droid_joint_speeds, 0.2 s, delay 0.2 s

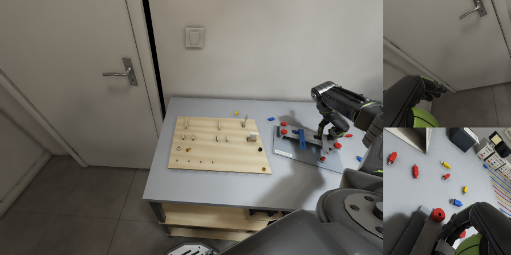R joints 66 77 -81 49 62 -93 110, 279 -749 62, -7 6 -100, -73 -68 1, 14, tips 16 32 124, 23 61 125, 7 60 126, -10 43 56, -22 41 51. L joints -2 120 34 125 105 -70 50, 377 274 375, 0 0 -100, -100 0 0, 96, tips 15 12 123, 21 -106 124, 4 -106 125, -13 -107 122, -28 -104 102. Torso joints 405. Base. Head -23 46. Camera 94 -30 576, 64 -27 -72, -39 -92 0

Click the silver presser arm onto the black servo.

[-0.06, 0.05, 0.00, 0.10, 0.03, 0.09, 0.12, 1.00, 0.000, 0.000, 0.000, 0.000, 0.000, 0.000, 0.000, 0.000, 0.000, 0.000, 0.000, 0.000, 0.000, 0.000, 0.000, 0.00, 0.01, 0.00, 0.00, 0.00, 0.00, 0.00, 0.00, 0.000, 0.000, 0.000, 0.000, 0.000, 0.000, 0.000, 0.000, 0.000, 0.000, 0.000, 0.000, 0.000, 0.000, 0.000, 0.000, 0.000, 0.000, 0.00, 0.00, 0.00]
